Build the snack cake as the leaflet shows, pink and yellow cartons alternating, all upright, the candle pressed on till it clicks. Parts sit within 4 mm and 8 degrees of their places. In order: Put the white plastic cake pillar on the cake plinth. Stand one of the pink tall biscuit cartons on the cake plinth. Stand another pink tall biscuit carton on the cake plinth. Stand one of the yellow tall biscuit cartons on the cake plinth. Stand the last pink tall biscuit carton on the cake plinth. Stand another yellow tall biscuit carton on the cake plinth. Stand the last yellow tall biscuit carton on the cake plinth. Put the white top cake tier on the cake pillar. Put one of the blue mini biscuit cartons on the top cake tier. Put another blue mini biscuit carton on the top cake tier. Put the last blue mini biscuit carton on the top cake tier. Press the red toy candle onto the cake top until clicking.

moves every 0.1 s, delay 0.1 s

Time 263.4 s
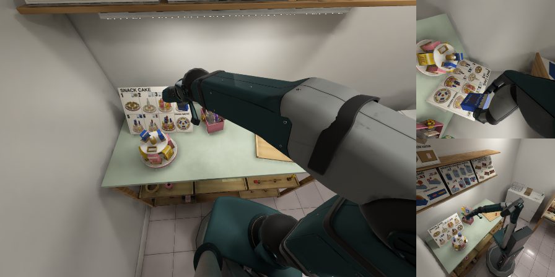C556 R470595357512577563402501519022t515520624i515571625m507544566e546529255 E518556

R454533487500491501500
R455532486500491501500
R456532484500492500500
R456532482500492500500
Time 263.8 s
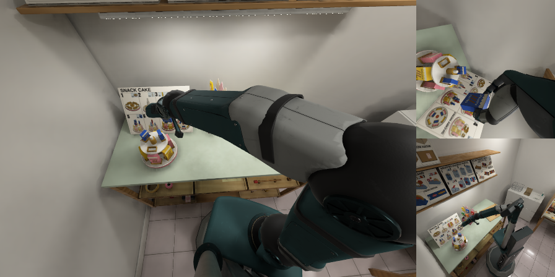C556 R451608352505577564400501506022t515520624i515571625m507544566e536531262 E518556

R456532481500492501500
R458531480501492501500
R461530479501492501500
R465528479500493500500
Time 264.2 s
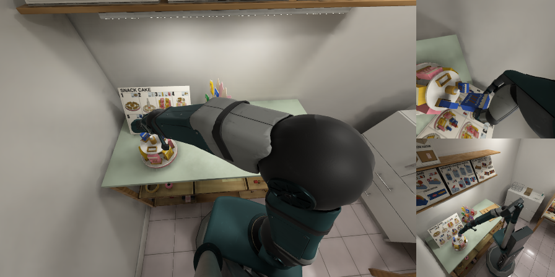C556 R434620344497576565400500495022t515520624i515571625m507544566e525535268 E518556

R475525484500495500500
R486520491
R495511496500499501500
hold
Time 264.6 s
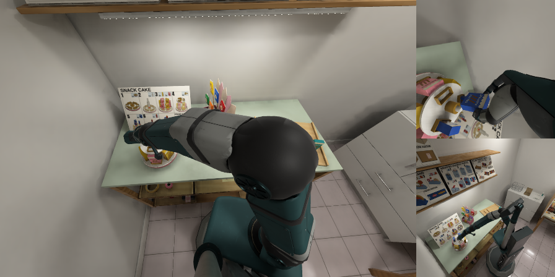C556 R427629340494576564401500490022t515520624i515571625m507544566e519538270 E518556

R499500498
hold
hold
hold
R501509499
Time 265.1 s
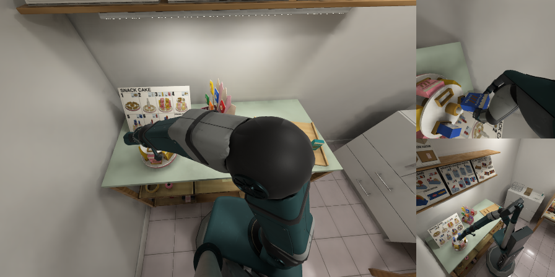C556 R427629340494576564401500490022t515520624i515571625m507544566e519538270 E518556

R501518499
R501526499
R501529499
R500525500501499500500
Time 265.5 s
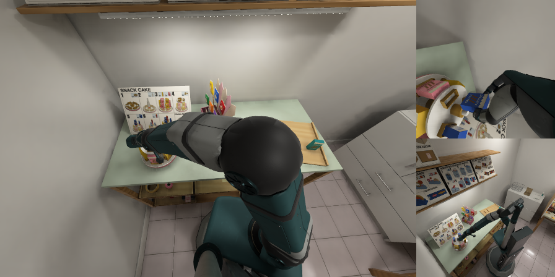C556 R427637339494577564401500490022t515520624i515571625m507544566e515541272 E518556

R500519500
R500511500
hold
hold
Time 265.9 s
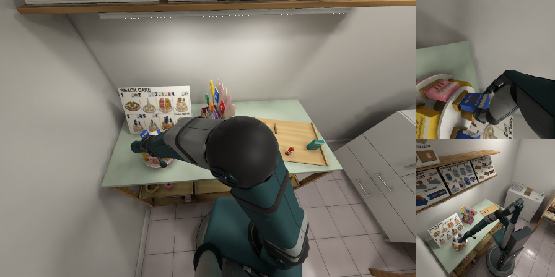C556 R427644339493576565401500489022t515520624i515571625m507544566e513542274 E518556

hold
hold
R501502500
R502506500501500500500
R502508500
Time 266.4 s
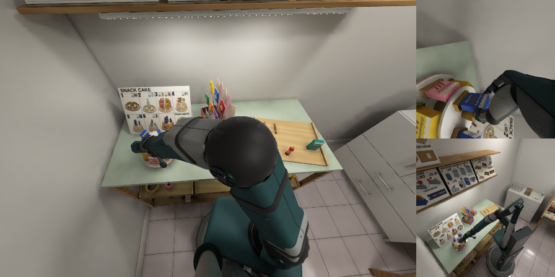C556 R427645339493576565401500489022t515520624i515571625m507544566e512543275 E518556

R501508501501500501500
R500507502
R500507502501500501500
hold
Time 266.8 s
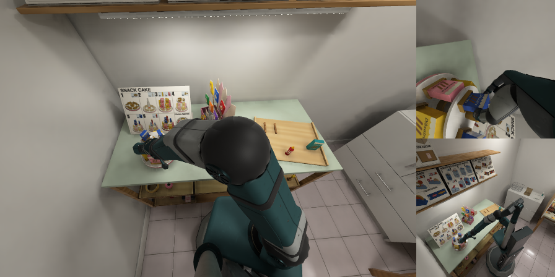C556 R427648340492575566401499489022t515520624i515571625m507544566e511544276 E518556

R501502500
hold
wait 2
R500496500501500500500
R500493500502499501500
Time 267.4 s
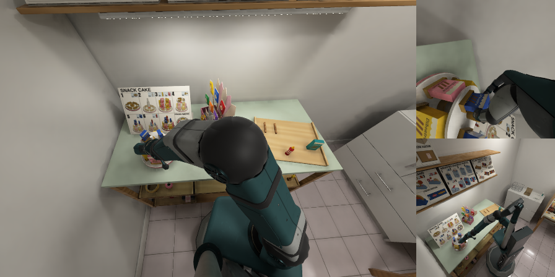C556 R427649340492574566401499489022t515520624i515571625m507544566e511544276 E518556

R500492499502499501500
R500493499502499501500
R500495499502499501500
hold
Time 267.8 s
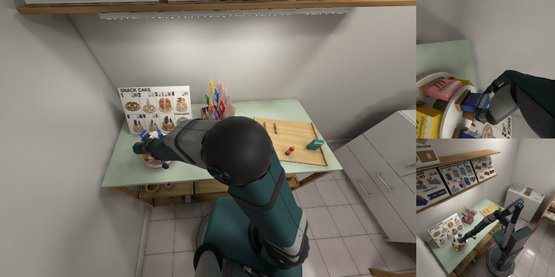C556 R427646340490572568401498488022t515520624i515571625m507544566e512543275 E518556

hold
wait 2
R500499499499500499500
R500498498499500498500
R500501499499500498500t502505499
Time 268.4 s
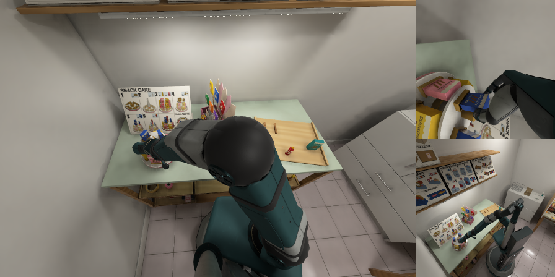C556 R427645340490572568401499487022t515520624i515571625m507544566e512543274 E518556

R500505500
R500507501500500500500
R500507501501500501500
R501506502502500501500t499505500
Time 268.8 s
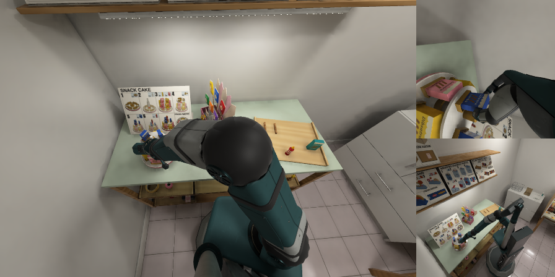C556 R427647340491573568401500487022t517520624i515571625m507544566e511544275 E518556

R501505502502500501500
R500503501
hold
R500500500
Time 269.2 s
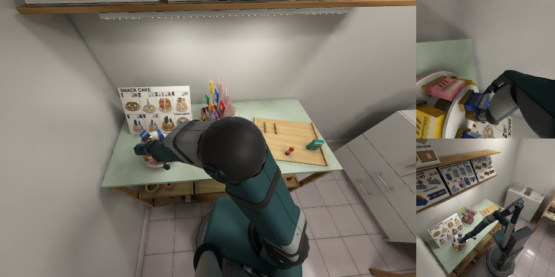C556 R427649340490571569401499487022t515520625i515571625m507544566e510545276 E518556

hold
hold
R500497500
R501494500500500501500
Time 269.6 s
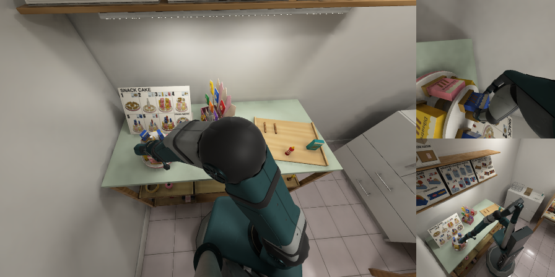C556 R427649340490571569401499487023t515520625i515571625m507544566e510545276 E518556

R501492500501500501500
R501493500501500501500
hold
R500498500
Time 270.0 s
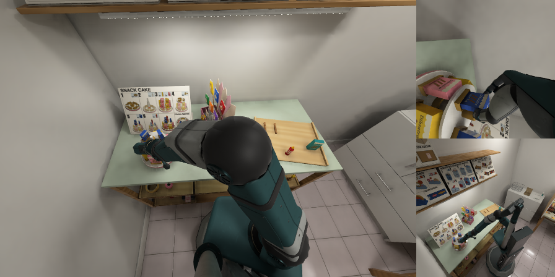C556 R427646341489571570401497487023t515520625i515571625m507544566e512543275 E518556

hold
hold
hold
R501502499498500498500
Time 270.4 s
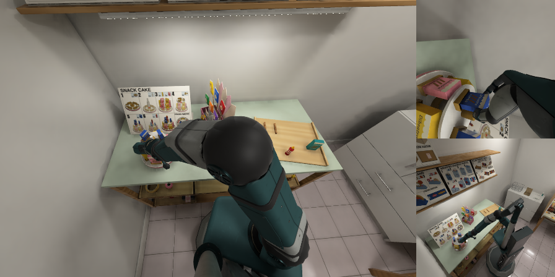C556 R427646341489571570401497487023t515520625i515571625m507544566e512543275 E518556

R501504498497500496500
R500506499498500497500
R500508500
R500509501501500500500
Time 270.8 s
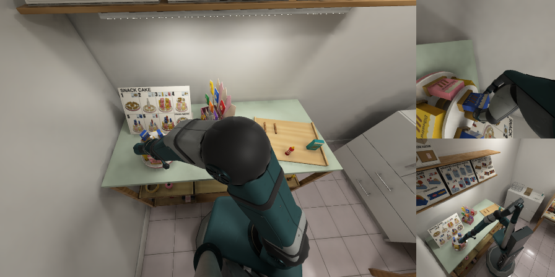C556 R427648340492573568401501487023t515520625i515571625m507544566e511544276 E518556

R500508501
R501505501501500501500
hold
R500501500
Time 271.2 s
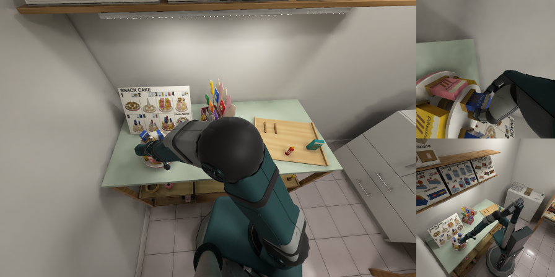C556 R428650341491572569401500487022t515520625i515571625m507544566e510545277 E518556

hold
hold
R500500500
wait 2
Rt501503500i501498500
R500499500t500501500i500499500
Rt500498500i500502500
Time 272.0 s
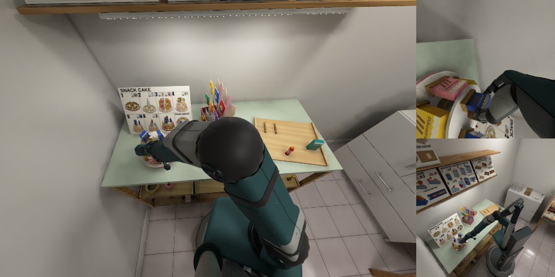C556 R427650341491572569401500487023t515520625i515572625m507544566e510545277 E518556

R500497500t500496500i500504500
R500488500t500491500i500509500m500500502
R502477502500501500500t500493500m500500505
R510471513497506502500t500496500m500500506
